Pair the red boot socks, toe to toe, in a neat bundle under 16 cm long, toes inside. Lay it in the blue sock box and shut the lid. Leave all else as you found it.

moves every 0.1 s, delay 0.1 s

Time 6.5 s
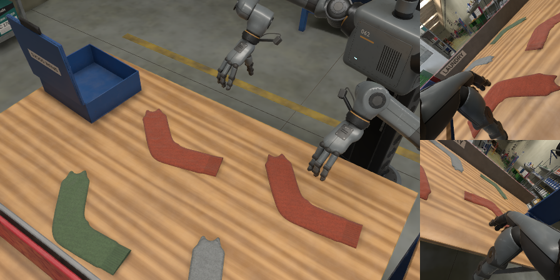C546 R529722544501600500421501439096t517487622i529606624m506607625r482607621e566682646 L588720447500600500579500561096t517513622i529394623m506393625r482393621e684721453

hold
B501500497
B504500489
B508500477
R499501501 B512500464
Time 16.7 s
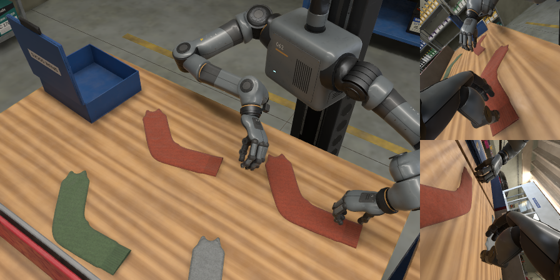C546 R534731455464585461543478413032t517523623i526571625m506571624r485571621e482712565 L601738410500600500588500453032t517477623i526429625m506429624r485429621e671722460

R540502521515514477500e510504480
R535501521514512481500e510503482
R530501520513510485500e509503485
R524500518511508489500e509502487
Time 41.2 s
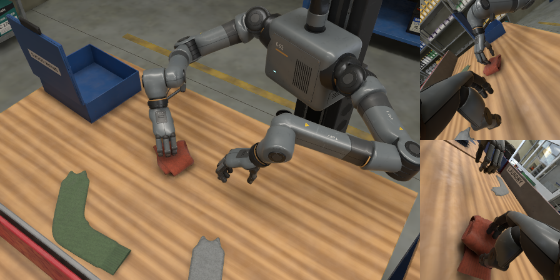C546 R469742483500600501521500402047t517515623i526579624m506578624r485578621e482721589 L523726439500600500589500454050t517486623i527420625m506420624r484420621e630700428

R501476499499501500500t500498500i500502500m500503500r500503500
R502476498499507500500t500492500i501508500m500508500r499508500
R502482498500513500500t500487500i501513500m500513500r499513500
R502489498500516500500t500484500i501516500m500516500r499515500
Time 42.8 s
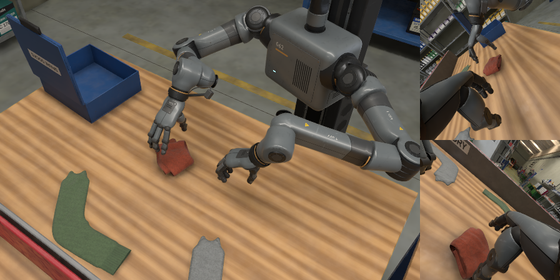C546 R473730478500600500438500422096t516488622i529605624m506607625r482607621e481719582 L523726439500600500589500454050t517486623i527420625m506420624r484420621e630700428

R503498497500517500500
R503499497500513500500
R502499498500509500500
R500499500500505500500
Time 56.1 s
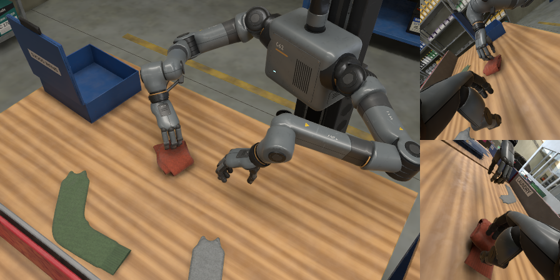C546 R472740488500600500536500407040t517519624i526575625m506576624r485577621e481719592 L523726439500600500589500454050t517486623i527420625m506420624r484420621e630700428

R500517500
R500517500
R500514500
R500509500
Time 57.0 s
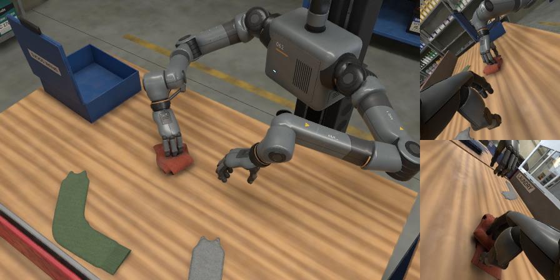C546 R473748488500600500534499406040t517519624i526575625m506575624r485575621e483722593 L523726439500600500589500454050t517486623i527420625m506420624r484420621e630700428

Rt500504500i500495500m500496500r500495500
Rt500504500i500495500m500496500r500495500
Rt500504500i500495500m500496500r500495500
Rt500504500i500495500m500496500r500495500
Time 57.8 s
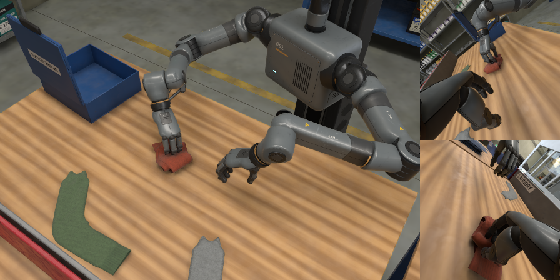C546 R473748487500600500534499406019t517529624i525565625m506564624r486562621e483722593 L523726439500600500589500454050t517486623i527420625m506420624r484420621e630700428

Rt500505500i499494500m500495500r501494500
Rt500505500i499494500m500494500r501494500
Rt500505500i499493500m500495500r501494500
Rt500505500i499493499m500495500r501494499
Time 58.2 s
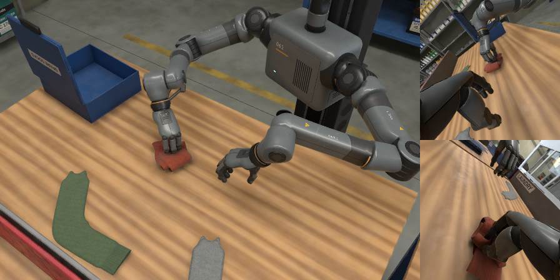C546 R473748487500600500534499406009t517534624i525559625m506558625r487555621e483722593 L523726439500600500589500454050t517486623i527420625m506420624r484420621e630700428

Rt500506500i499491499m500494500r501494499
Rt500508499i499491498m500494499
Rt500503499i500496499m500493499
Rt501513496i499491497m500495498
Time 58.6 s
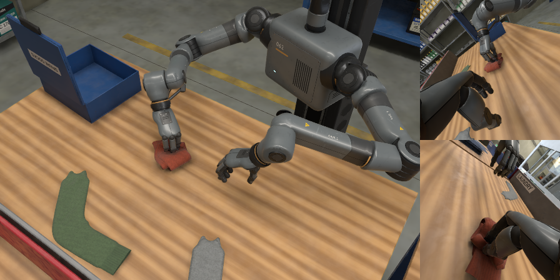C546 R473748487500600500534500406005t516533625i524554626m506555626r487548621e483722593 L523726439500600500589500454050t517486623i527420625m506420624r484420621e630700428

Rt503528490i499483494m500492496
Rt505540481i498476489m500489493
Rt506543477i498474487m500487492
Rt507543478
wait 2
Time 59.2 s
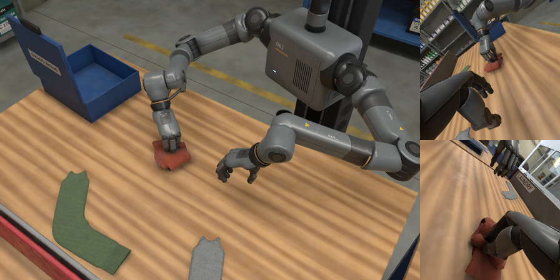C546 R473748488500600500534500406002t516536624i524554626m506556626r487548621e483722593 L523726439500600500589500454050t517486623i527420625m506420624r484420621e630700428

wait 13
R497493503
R493486506501499500500
R489486509501496500500
R487492511500494500500
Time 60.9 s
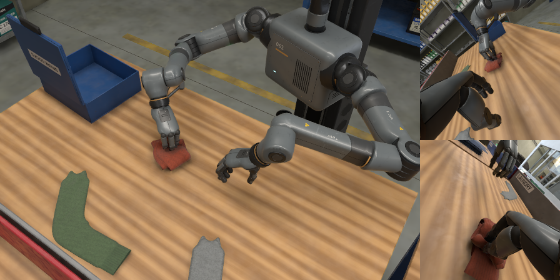C546 R471745489500600500534500406002t516536624i524554626m506556626r487548621e482721594 L523726439500600500589500454050t517486623i527420625m506420624r484420621e630700428

R488500511500494500500
R491505509500494500500
R495505505
hold
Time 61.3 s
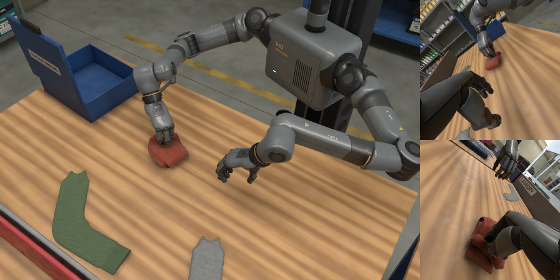C546 R466744494500600500543500410002t516536624i524554626m506556626r487548621e482719595 L523726439500600500589500454050t517486623i527420625m506420624r484420621e630700428

hold
hold
hold
R500499500t505537482i498478490m500488494r500502501
R500498500t502515493i500496497m500502498r499513502
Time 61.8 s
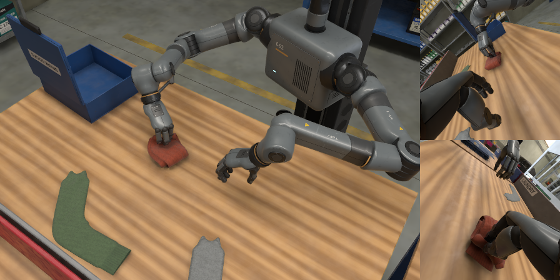C546 R466745494500600500543500410002t516536624i524554626m506556626r487548621e482719595 L523726439500600500589500454050t517486623i527420625m506420624r484420621e630700428

R500498500t501489499i502518501m500512499r498521501
R500498500t501479499i502518499m500517499r498524500
R500498500t501475500i502522498m500517499r499514499
R500498500t500486500i501512498m500511500r499510499
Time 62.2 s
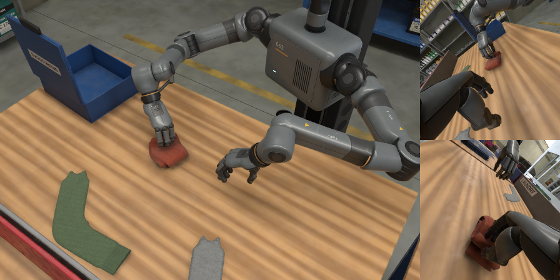C546 R466744494500600500543500410031t517523623i526570626m506571625r485572622e482719595 L523726439500600500589500454050t517486623i527420625m506420624r484420621e630700428

R500498500t500496500
R500496500i500501500
R500487500
R500478500500501500500t500499500i500501500m500502500r500502500
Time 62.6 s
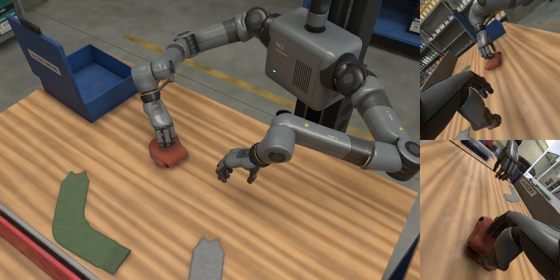C546 R466742494500600500543500410047t517515623i526579624m506578625r485578621e482719595 L523726439500600500589500454050t517486623i527420625m506420624r484420621e630700428

R501475499500505500500t500493500i501507500m500508500r499508500
R501478497500511500500t500487500i501512500m500513500r499513500
R501487496500515500500t500484500i501516500m500516500r499516500
R502495496500516500500t500483500i502516501m500517500r499516500
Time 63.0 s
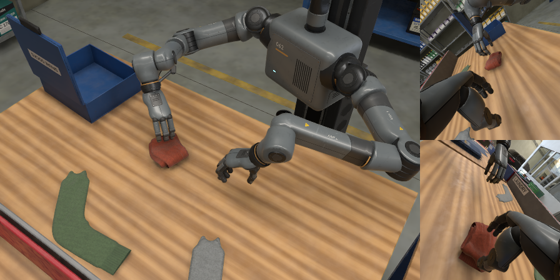C546 R466732493500600500533500406067t517506624i527588624m506589625r484589621e480715594 L523726439500600500589500454050t517486623i527420625m506420624r484420621e630700428

R501499496500517500500t500484498i501512500m500516500r499514500
R501498496500518501500i501508498r499510499
R502498496500517501500
R502498496499517500500
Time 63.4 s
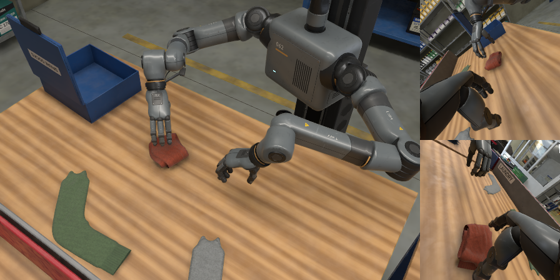C546 R466731491500600501507501400096t517488622i529603625m506607625r482606621e481715596 L523726439500600500589500454050t517486623i527420625m506420624r484420621e630700428

R502499495499517500500
R501499496500517500500
R501498496500517500500
R502498495500517501500
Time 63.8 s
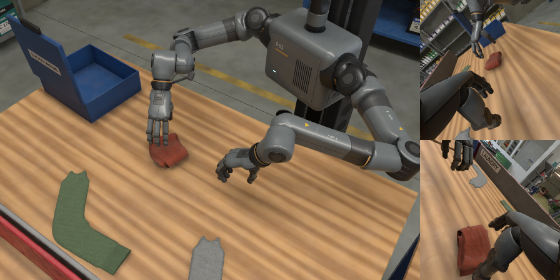C546 R467731489500600500481500402096t517487622i529602625m506607625r482607621e481716596 L523726439500600500589500454050t517486623i527420625m506420624r484420621e630700428

R502498495500517501500
R501499496500517500500
R501498496500517500500
R502498496500517500500
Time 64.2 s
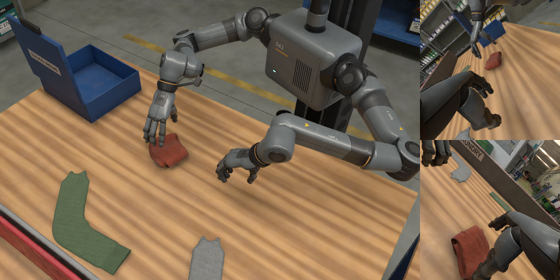C546 R467730487500600501456501410096t517487622i529602625m506607625r482607621e481717594 L523726439500600500589500454050t517486623i527420625m506420624r484420621e630700428

R502498496500517500500
R502499496500517501500
R502498495500517501500e499498487
R501498495500517500500e499497486
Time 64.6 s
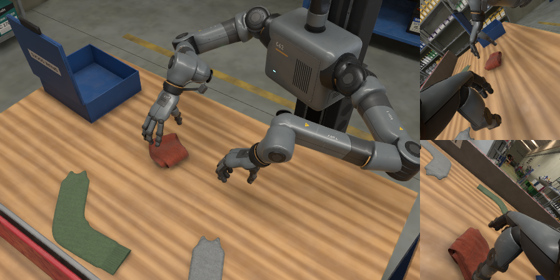C546 R468729485499600501434500425096t517487622i529602625m506607625r482607621e481717589 L523726439500600500589500454050t517486623i527420625m506420624r484420621e630700428

R501498496500517500500e500498485
R502499496500517500500e501500484
R502499497500513500500e501500487
R501499498500509500500
